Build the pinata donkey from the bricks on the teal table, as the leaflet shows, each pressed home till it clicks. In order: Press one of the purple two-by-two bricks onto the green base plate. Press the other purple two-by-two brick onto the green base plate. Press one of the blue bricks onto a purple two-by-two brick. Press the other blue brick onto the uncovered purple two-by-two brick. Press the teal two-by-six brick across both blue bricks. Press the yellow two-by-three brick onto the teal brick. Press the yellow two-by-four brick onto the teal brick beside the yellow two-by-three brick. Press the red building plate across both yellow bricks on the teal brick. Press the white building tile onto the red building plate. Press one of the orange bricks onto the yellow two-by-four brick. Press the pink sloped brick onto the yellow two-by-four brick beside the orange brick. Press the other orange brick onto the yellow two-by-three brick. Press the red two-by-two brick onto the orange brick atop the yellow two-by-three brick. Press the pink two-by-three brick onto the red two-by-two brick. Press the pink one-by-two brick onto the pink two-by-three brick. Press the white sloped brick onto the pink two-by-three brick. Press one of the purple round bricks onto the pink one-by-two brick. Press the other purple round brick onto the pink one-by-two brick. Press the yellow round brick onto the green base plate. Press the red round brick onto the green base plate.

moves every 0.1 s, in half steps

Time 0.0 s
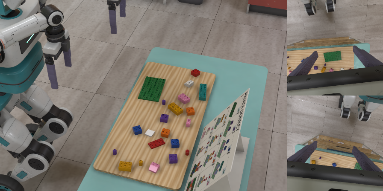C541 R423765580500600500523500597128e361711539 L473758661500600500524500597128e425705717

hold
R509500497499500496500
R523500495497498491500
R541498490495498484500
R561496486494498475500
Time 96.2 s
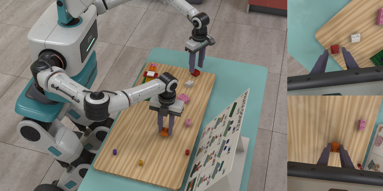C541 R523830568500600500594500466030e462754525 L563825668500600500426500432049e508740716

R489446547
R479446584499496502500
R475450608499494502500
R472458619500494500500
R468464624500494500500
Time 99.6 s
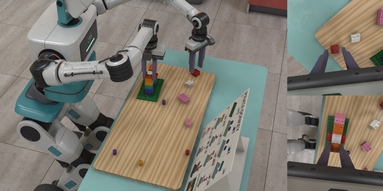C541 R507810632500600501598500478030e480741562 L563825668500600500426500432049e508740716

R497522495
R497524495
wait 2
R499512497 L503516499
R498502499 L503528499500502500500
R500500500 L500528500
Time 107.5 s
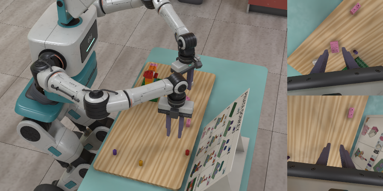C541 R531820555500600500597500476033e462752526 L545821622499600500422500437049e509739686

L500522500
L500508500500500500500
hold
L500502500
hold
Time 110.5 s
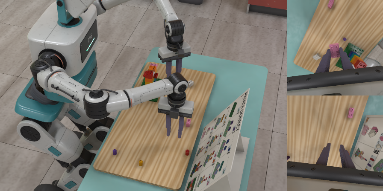C541 R531820555500600500597500476033e462752526 L531805625501600500405501468030e506727696

L410446523501560503500
L413454522501558503500
L422470519501552503500
L437486517502542501500
L461504510501526503500
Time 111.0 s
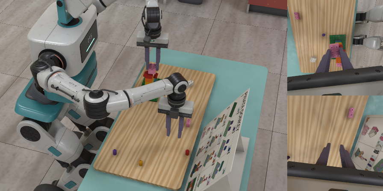C541 R531820555500600500597500476033e462752526 L509795631501600500401501517030e502721705

L482516505499512502500
L494518500
L498512499
L500508500
hold
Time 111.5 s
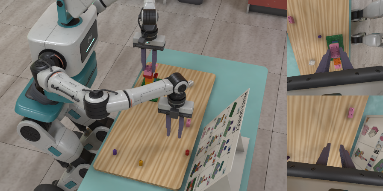C541 R531820555500600500597500476033e462752526 L507798631500600500403500523030e503723706

hold
hold
hold
L500504500500502500500
L500508500
L500508500
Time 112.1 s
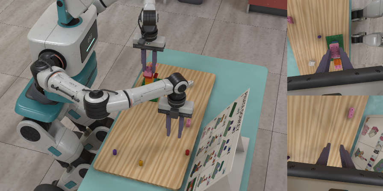C541 R531820555500600500597500476033e462752526 L507799631500600500403500523030e503723706

L500506500
L500506500
L500506500
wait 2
L499512502
L499518504
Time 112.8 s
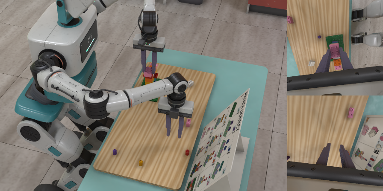C541 R531820555500600500597500476033e462752526 L507800631500600500403500523030e503724706

L499522504e502502501
L498522506
L498524506
hold
hold
L499512504
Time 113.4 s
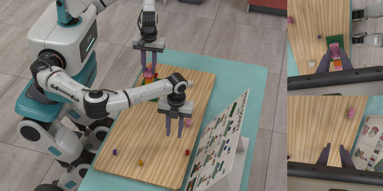C541 R531820555500600500597500476033e462752526 L507801631501600499403501523030e503723706

L499502502
L500500500
L500500500502500501510
hold
hold
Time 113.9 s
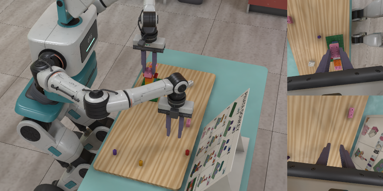C541 R531820555500600500597500476033e462752526 L507801631500600500403500523030e503723705

hold
hold
hold
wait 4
L500498500
L500482500
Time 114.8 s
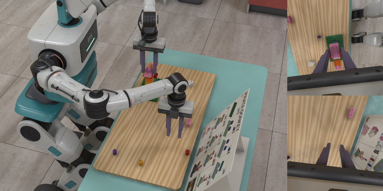C541 R531820555500600500597500476033e462752526 L507801631500600501403500523040e503723705

L505464504500496500500
L534460519504480499500
L564468536509464499509
L586488547513452500500
R501500503 L596506554516444501500
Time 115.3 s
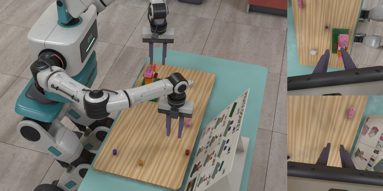C541 R531820555500600500597500476033e462752526 L518793638499600506400499499041e502721707

R511498518 L599520558516442501500e509512486
R526498542 L598528555516442501500e511518478
R544502571 L596536554516444503500e518530470
R558508593 L592544553513446504500
R559512595 L585554549513448506500
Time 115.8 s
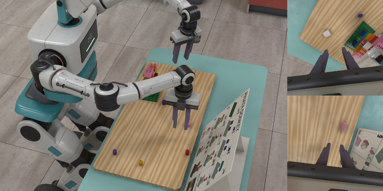C541 R538820566500600500597500476033e472752538 L542799652490598517412499452049e506729701

R551514582 L573562541511454506500
R534518555 L550568527508470502500
R521518532 L529568514504484499500
R510512514 L513554504503494499500
R503506503 L506536502
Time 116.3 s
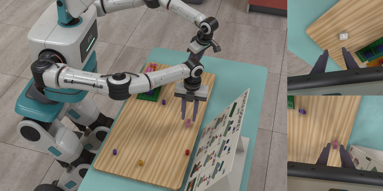C541 R548825583499600500597500476033e480755553 L556817660480596519431500428049e511742693

L502518501
R501502498
hold
hold
hold
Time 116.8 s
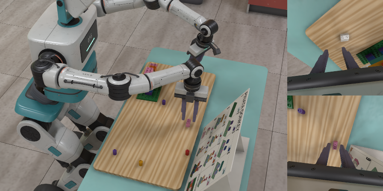C541 R548825583500600500597500476033e479756553 L556819660480596519431500428049e511743693

R500514500
R500526500
R500528500
R500522500
R500512500
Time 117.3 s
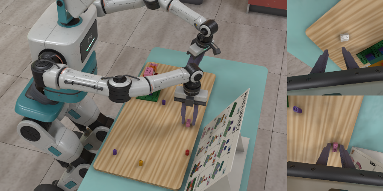C541 R548831583500600500597500476033e480758553 L556819660480596519431500428049e511743693

hold
hold
R500500500500500500474
hold
R500502500
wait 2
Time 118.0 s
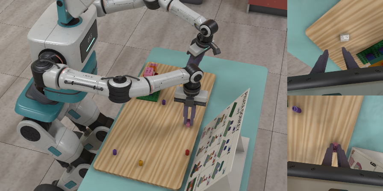C541 R548831583500600500597500476014e480759553 L556819660480596519431500428049e511743693

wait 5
R498500499
hold
hold
hold
R500478500
R497452503500498500500
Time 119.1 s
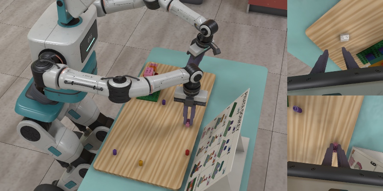C541 R548831582500600500597500476014e479758552 L556819660480596519431500428049e511743693

R485424520500484500500
R470408541500466500500
R453410560500448500500
R442424576501434503500
R434436586501426503500e495460509
